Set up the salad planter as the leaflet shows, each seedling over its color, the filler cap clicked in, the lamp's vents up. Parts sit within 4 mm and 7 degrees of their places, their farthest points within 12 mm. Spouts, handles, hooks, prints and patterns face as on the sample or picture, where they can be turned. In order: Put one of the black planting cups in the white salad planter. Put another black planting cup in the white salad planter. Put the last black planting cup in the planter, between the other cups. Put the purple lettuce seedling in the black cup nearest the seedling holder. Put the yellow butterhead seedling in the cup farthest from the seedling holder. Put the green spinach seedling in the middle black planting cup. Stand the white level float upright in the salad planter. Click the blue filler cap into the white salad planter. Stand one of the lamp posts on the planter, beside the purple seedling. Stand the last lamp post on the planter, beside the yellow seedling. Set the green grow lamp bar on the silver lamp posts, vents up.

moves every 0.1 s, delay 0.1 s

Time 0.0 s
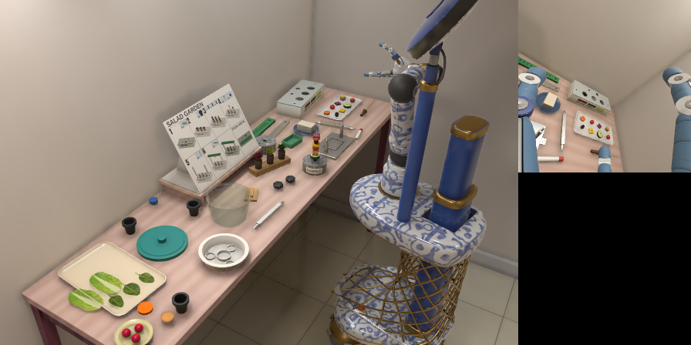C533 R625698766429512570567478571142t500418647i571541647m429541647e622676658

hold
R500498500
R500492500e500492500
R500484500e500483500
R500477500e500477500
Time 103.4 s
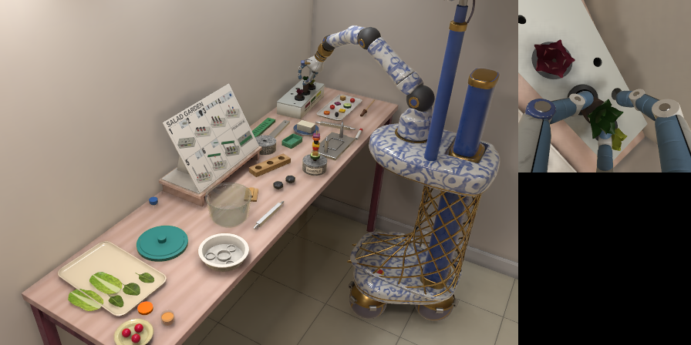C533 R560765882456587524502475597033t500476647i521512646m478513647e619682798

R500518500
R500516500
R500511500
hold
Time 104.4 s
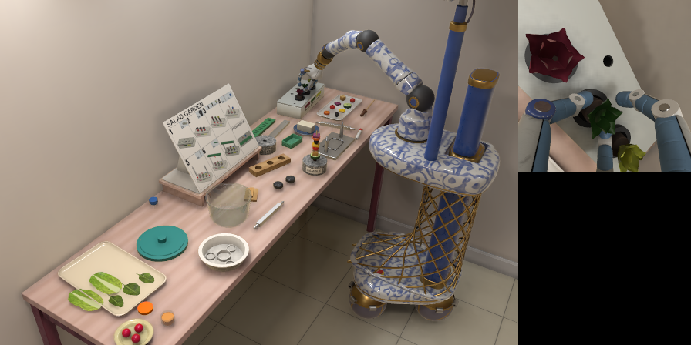C533 R560773882456587524502475597034t500475647i521512646m478514647e618684800

Rt500498500i503502500m497501500
Rt500495500i504502500m496502500
Rt500491500i508504500m493504500
Rm494503500
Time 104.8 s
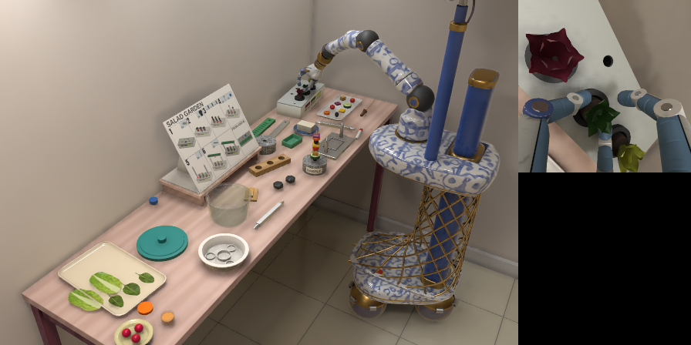C533 R560773882456587524502475597041t500472647i524514646m475515647e618684800

Rt500493500
hold
Rt500499500
Rt500501500
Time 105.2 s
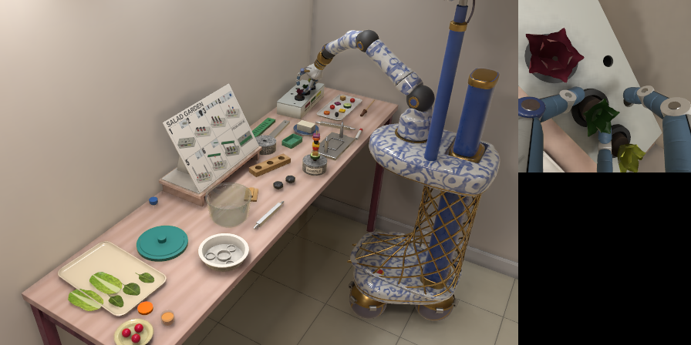C533 R560773882456587524502475597054t500465647i530517646m470518647e618684800

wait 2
R503489498
R507478496500499500500
R513471490501496499500
R519472484503492497500
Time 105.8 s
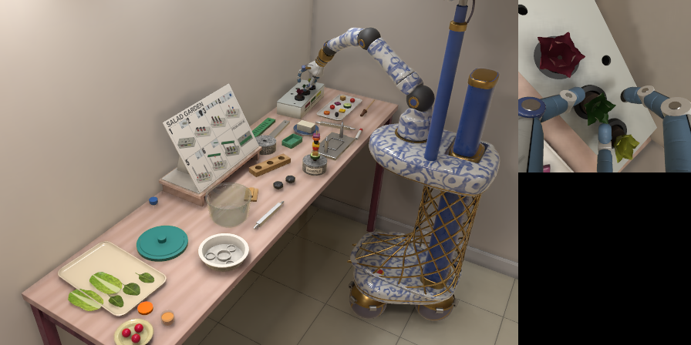C533 R563766880456587523500474597054t500465647i530517646m470518647e621679797

R529478472508484495500
R539484460513477493500
R544488453517474493500
R545490452519474493500
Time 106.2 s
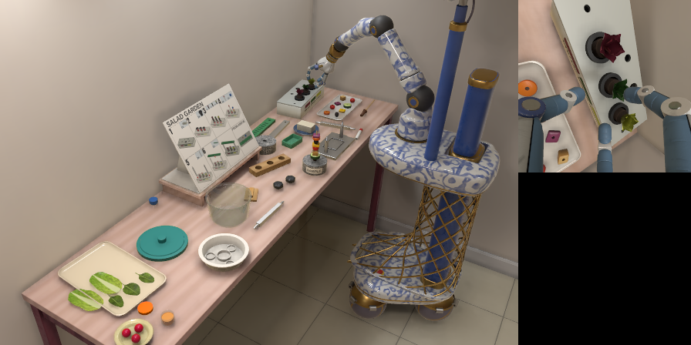C533 R577758866456586527471459586054t500465647i530517646m470518647e634661787

R545492452519474492500
R546495452517473491500
R546499452512472488500
R545505453505471485500
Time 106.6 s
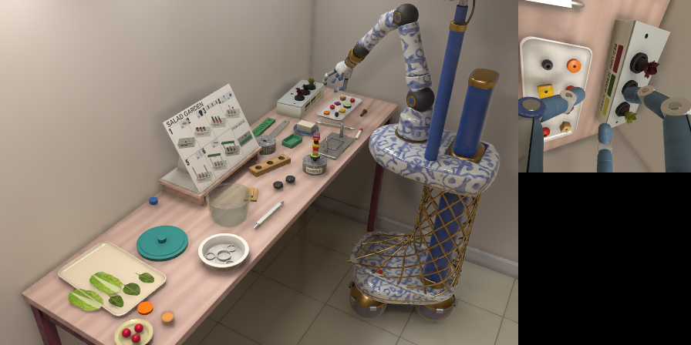C533 R596756846456584531438446557054t500465647i530517646m470518647e652648774

R543514455496472484500
R542522458489474485500
R540531462485478487500
R537537464483481489500
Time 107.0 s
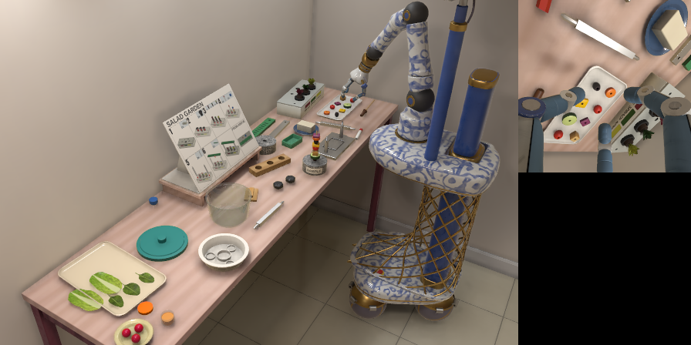C533 R614764828466594508412465534054t500465647i530517646m470518647e656647771

R535539465482483492500e489513529
R533538467482485494500e489516533
R527531473485488495500
R519522481489491496500
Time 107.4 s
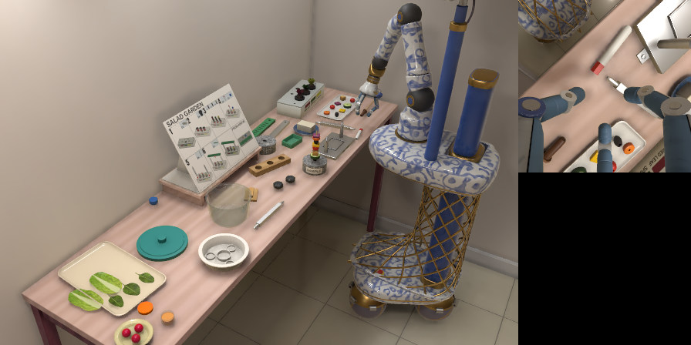C533 R627780814476595479404480520054t500465647i530517646m470518647e652652783

R510511490494495498500
hold
hold
R500500500
R499500499t500503500i498499501m503498500
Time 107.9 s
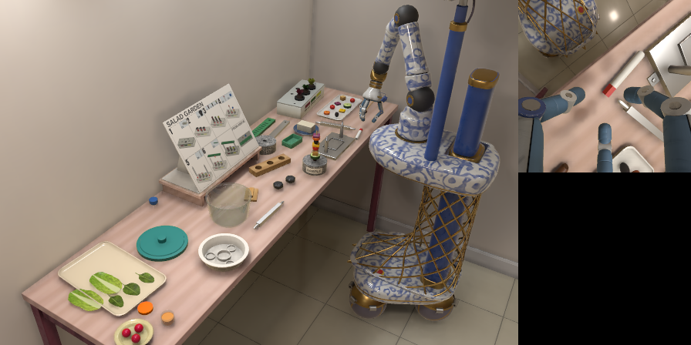C533 R630782811478594473403483517054t500465647i530517646m470518647e652654786

R497501496t500508500i493496501m508495500
R494502493t500512500i490495500m511493500
R493503491t500512500i489494500m511493500
R492503490t500512500i488494500m511493500
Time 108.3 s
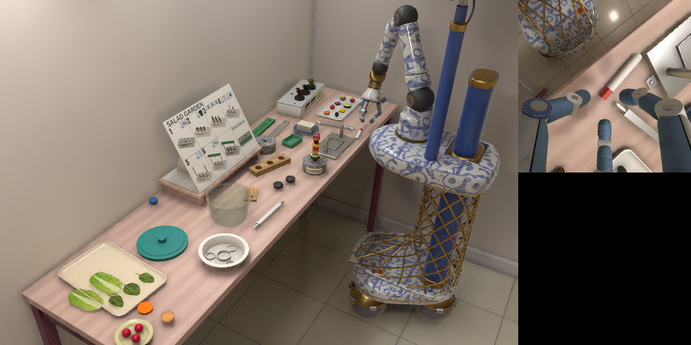C533 R628783809479594473403483517033t500476647i522513647m479512647e651654786

R492502490t500512500i489494500m512493500
R492502490t500503499i496498498m505498498
R492503490t500511495i486492492m515492492
R492503490t500504500i496498500m503499500
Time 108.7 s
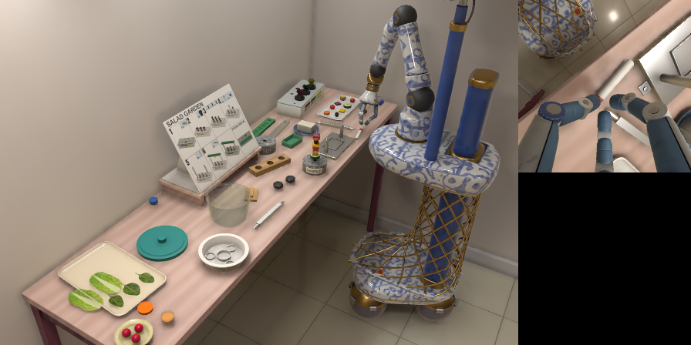C533 R624784804479594473403483517010t500486645i512507645m490506645e650654785

R492503490t500507497i492495496m509495496
R492504490t500511494i486491491m515491490
R493509491t500498501i502501501m498501501
R494515493t500498502i501501502m499500501
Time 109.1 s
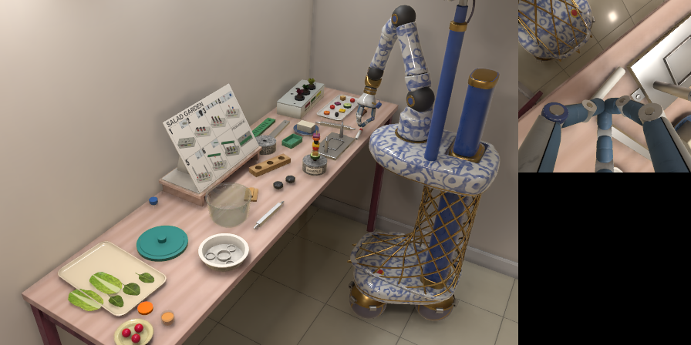C533 R621787800479594473403483517000t500492644i507503643m494503644e648654785

R497517496t500496503i504503503m496503503
R499515498t500501500i499500500m502499500
R500509499t500507496i490495494m510495494
Rt500501500i499499500m501499500
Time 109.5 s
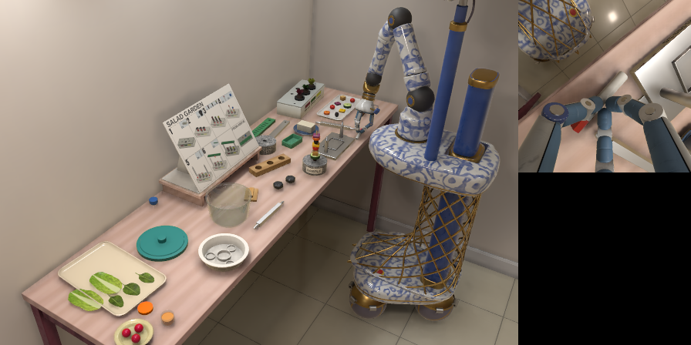C533 R620793799479594473403483517002t500489646i507504645m494506645e646658790

Rt500500501i502501502m496499501
Rt500500501i501502501m499497500
R500500502t500504498i496499498m505494497
R504500510t500503498i497499498m504495497
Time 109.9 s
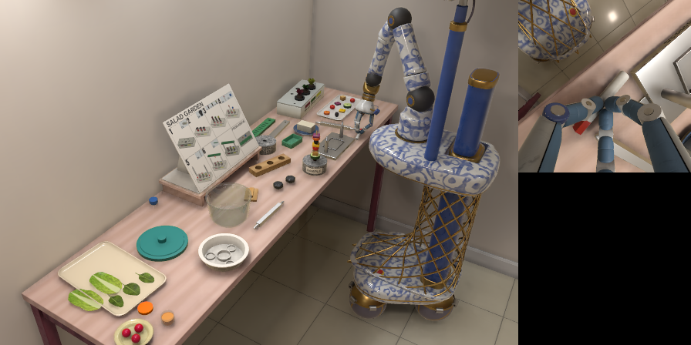C533 R620793799479594473403483517003t500489646i507504645m492507646e646658790

R507501518t500502498i499499499m503496498
R510501522t500501499m501497499
R509501521m501496499
R506500513t500503498i497499498m504495497
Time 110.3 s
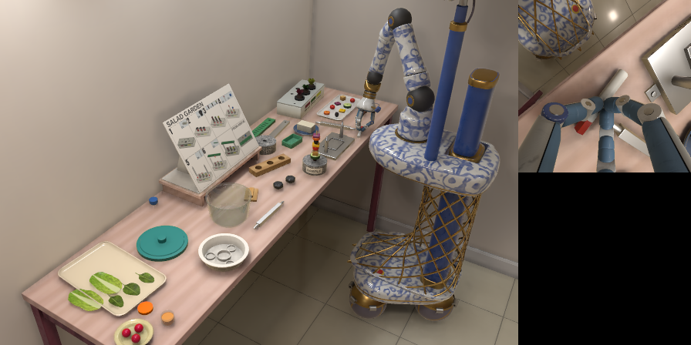C533 R623793807478594473403483517002t500489645i507503645m494507646e647659793

Ri496499498
hold
hold
R501489502499502499500t500503499i497499499
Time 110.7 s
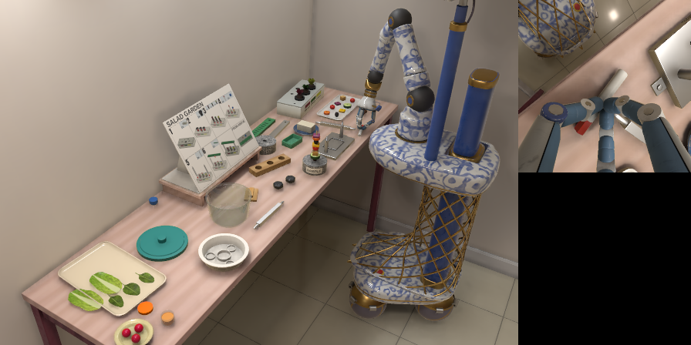C533 R624793808479594473403483517002t500489645i507503644m494506645e648660793

R502479503496506498500t500499500i501502500m499498499
R501479504491516494500t500490502i509506502m491504501
R501485504486525491500t500485502i514509503m485508502
R501489505482531488500i513508502
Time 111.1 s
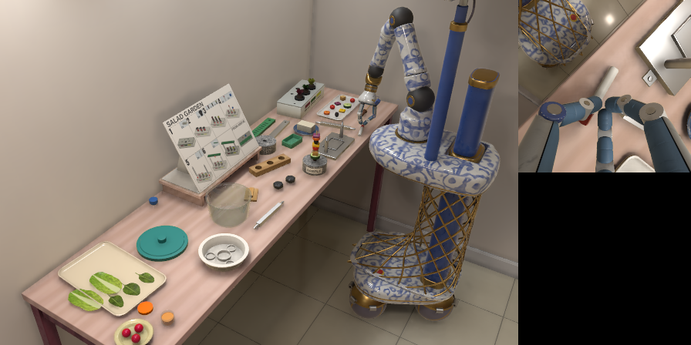C533 R625785809479592467408493538015t500482646i513507646m488507646e647658790

R502489504481532487500
R502490504481532485500
R501490504481531484500t500499500
R502494506481530483500
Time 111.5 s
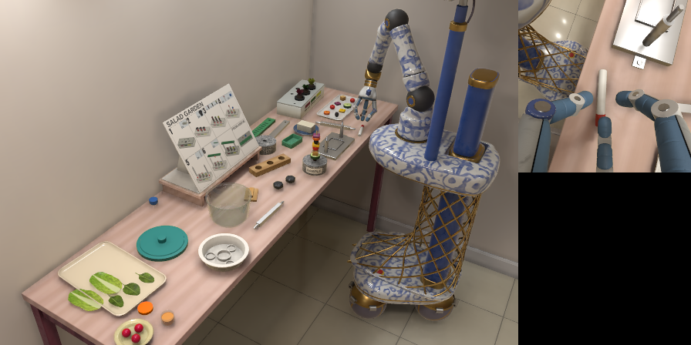C533 R625781811479585452436525573033t500475647i521512646m479512647e643661793

R502500508481530482500
R502506507481529481500
R502510505481528480500
R502512504481527479500
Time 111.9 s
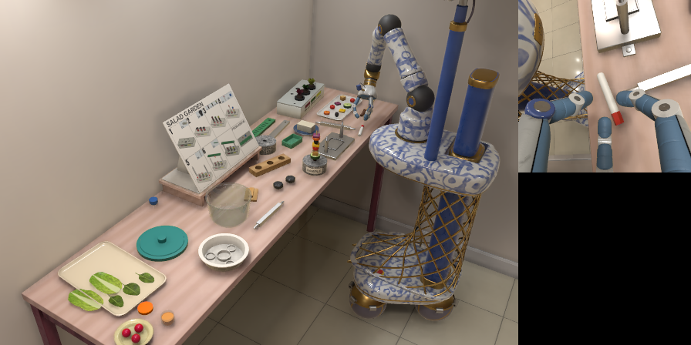C533 R626782813478576439480558579033t500475647i521512646m479512647e638670801

R502511504482525480500e486529518
R501509504486520483500
R501507502490514487500
R501504501494508493500
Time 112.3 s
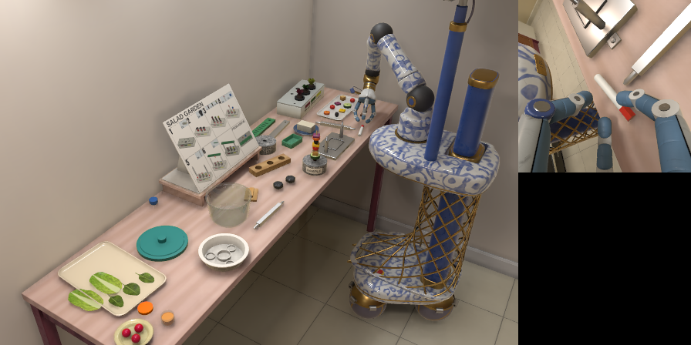C533 R627786814476568430519574565033t500475647i521512646m479512647e633680807

hold
R500500500
hold
R500501499
R500509498
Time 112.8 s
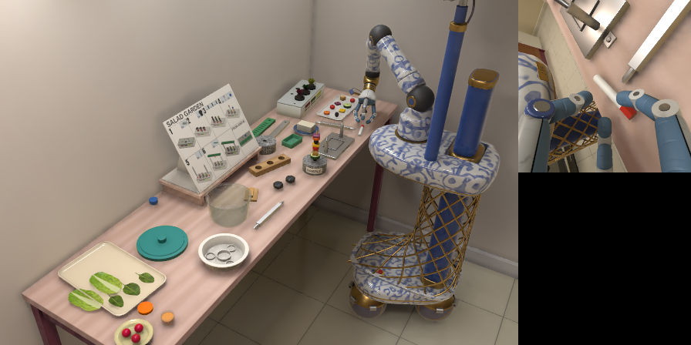C533 R627786814476567430522575563033t500475647i521512646m479512647e633681808

R499518497
R498521497
R499519496
R500511497
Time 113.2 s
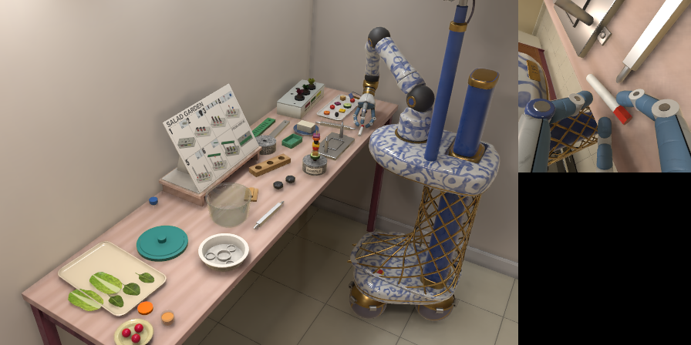C533 R626793813476566429522575563033t500475647i521512646m479512647e632686811

R500504499
hold
Ri501503501m498504501
Rt500503500i498502501m502502501
Rt500509500i493499501m505500501
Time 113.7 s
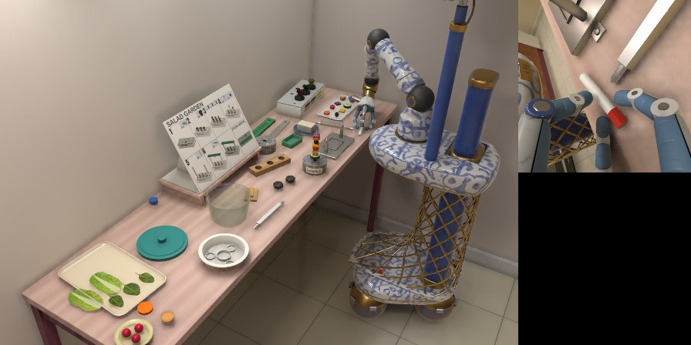C533 R626794813476567430522574563031t500476647i521510646m479509646e632686811

Rm507499501
Rt500504498i495499498m506499498
Rt500507497i490496496m511496496
Rt500509496i489495494m512494494
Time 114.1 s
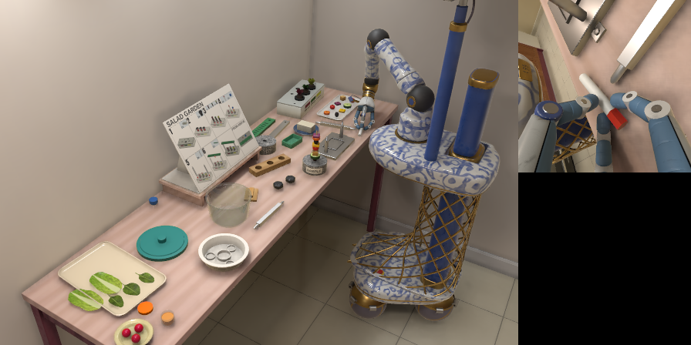C533 R626795813476567430522574563016t500484645i514507645m486507645e632687811

Ri490495496
Rt500504499
Ri490497496
Rm510498496
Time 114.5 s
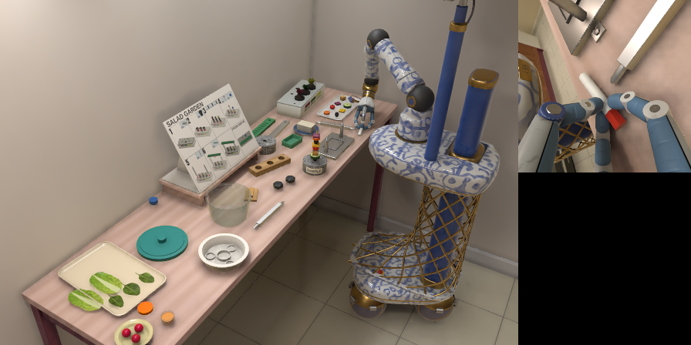C533 R626795813476567430522574563009t500489644i513505645m487504645e632687811

hold
hold
R499489501502500500500
R495477505504500501500
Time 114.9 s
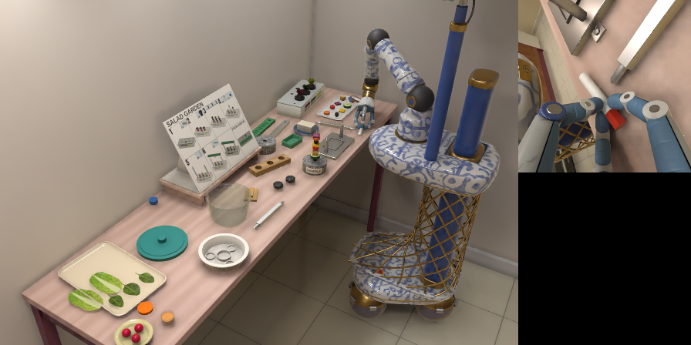C533 R626793813476567430522574564009t500490644i513505645m487504645e632685810

R484467515512500504500
R473463526520500508500
R467461532525500510500
R465460533527499510500i490498496
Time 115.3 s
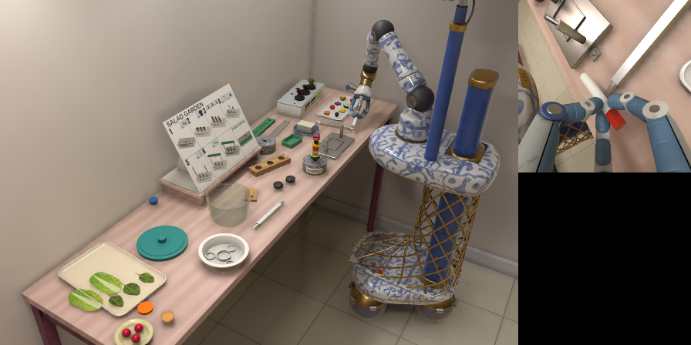C533 R616779823469580449515558580009t500490644i513505645m487504645e635670799

R465460534528498510500
R464460534528498510500
R465460534529497510500
R465461534530495510500
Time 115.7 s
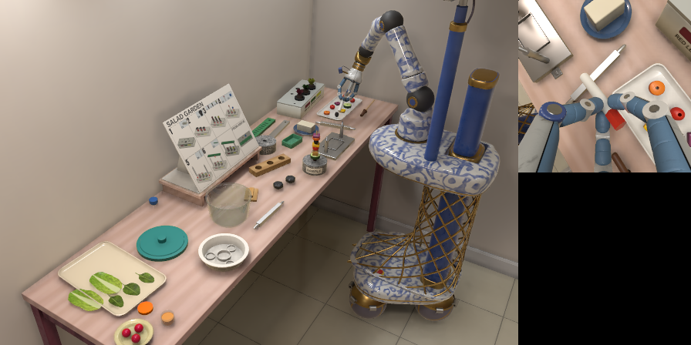C533 R601763838458589482506523597009t500490644i513505645m487504645e639658785

R464461534531494510500
R463463534532492509500
R462467535532488507500m510499496
R460473536531483503500e493501499
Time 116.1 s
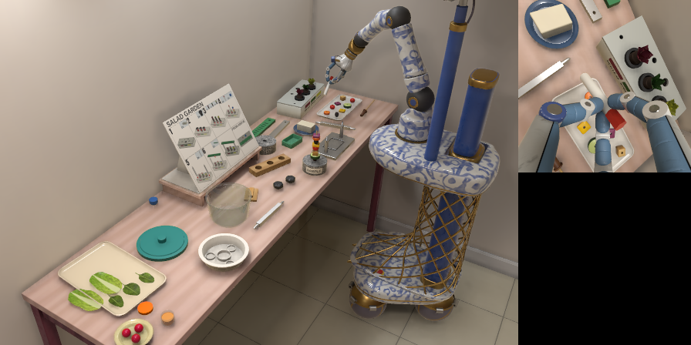C533 R586747853448584515494479598009t500490644i513505645m487505645e642653778

R456481538527477498500i490498495e481512512
R452489539521472493500
R450498539517469489500
R450507536516469488500m511498495
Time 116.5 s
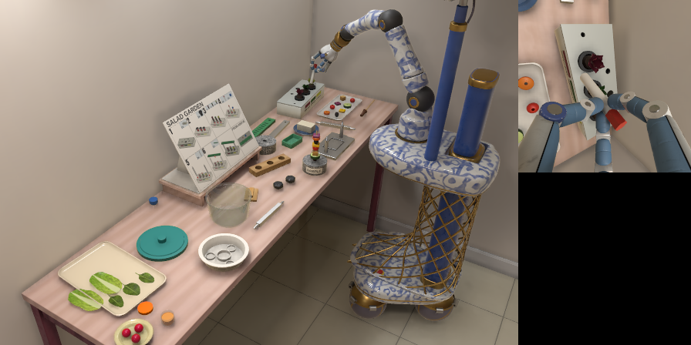C533 R567741869447582521457453577009t500490644i513505645m487505645e632662786

R452519528520472492500
R457528521523476497500
R468529512522483501500
R478526507517489503500
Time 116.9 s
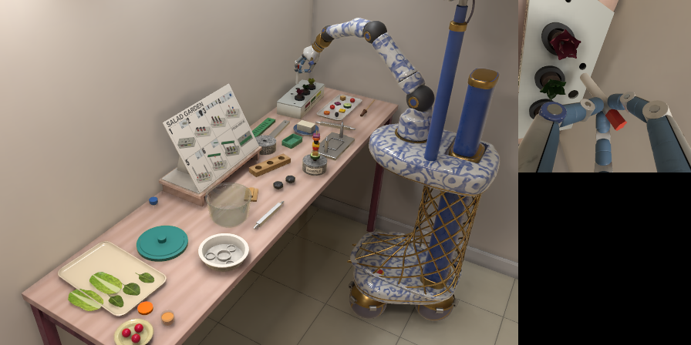C533 R549749878446580527432440542009t500490644i513505645m487505645e623674795

R489516502510495502500
R497508501
Ri489498495
hold
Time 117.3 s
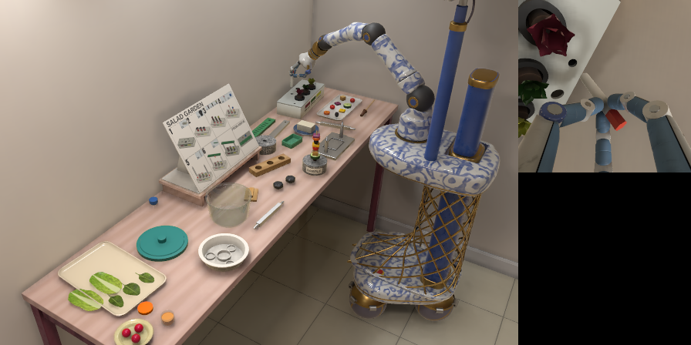C533 R546753879443576531432435534009t500490644i513505645m487505645e623676796

R501501500
hold
hold
R501501500
Ri489499495m511499495
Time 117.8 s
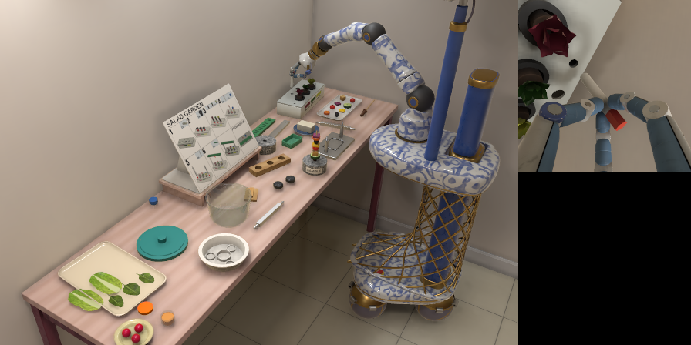C533 R546754879443576531432435534009t500490644i513505645m487505645e623676796

hold
Rt500501499
hold
R500504499i489498495
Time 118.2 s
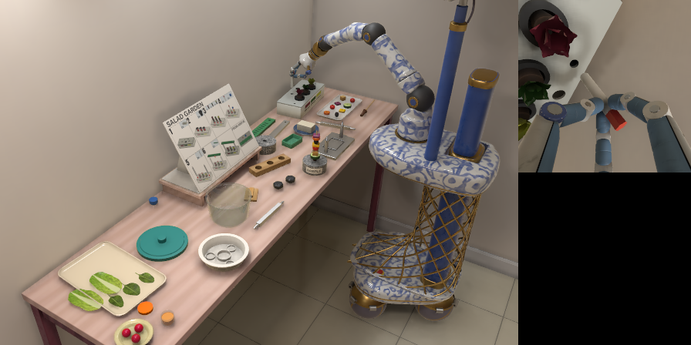C533 R546754879443576531432435534009t500490644i513506645m487505645e623676796

R500510499500501499500
R500515499
R499516499500501499500
R500513500500501499500
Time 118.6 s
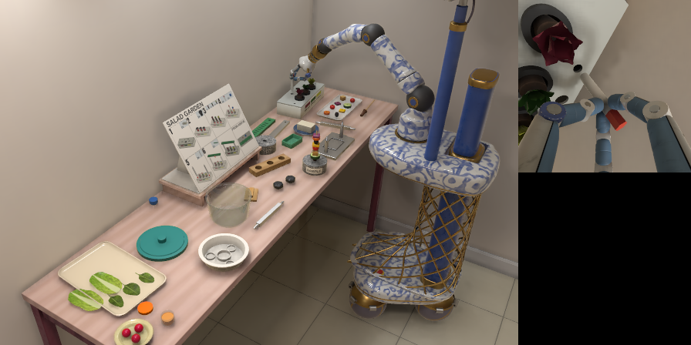C533 R546759879444577532431436535009t500490643i513506645m487505645e622677797

R500507499501501499500
hold
hold
hold
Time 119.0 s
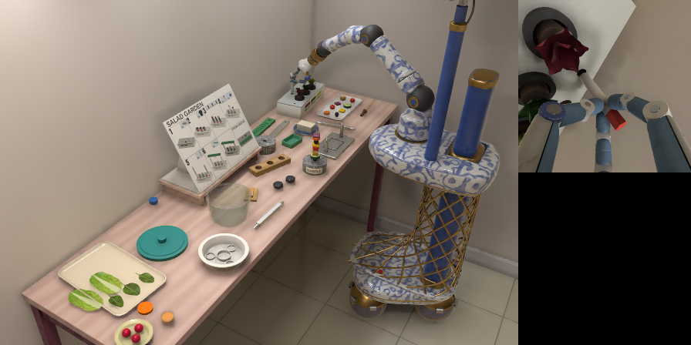C533 R546761878445577533431436535009t500490643i513506645m487505645e622678797

hold
hold
R500499501
hold
R500499500m512499495
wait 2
R501501497500500501500
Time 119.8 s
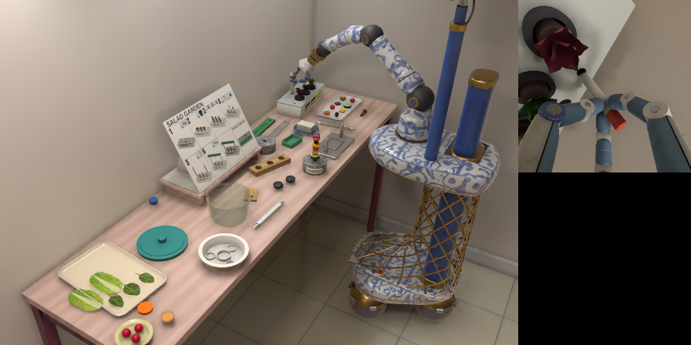C533 R546761879445577533431436535009t500490643i513506645m487505645e622678797

R503502494
R502503497t500500501
R499504502
R497505504
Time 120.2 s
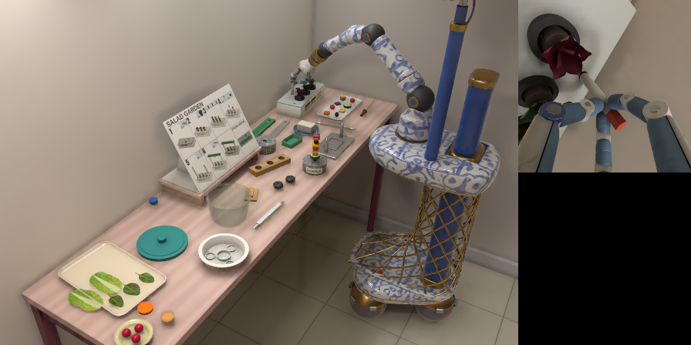C533 R547762878445577533432436535009t500490644i513506645m487505645e622677797

R498504503
R500503502t500500499
R500503501
R500503500
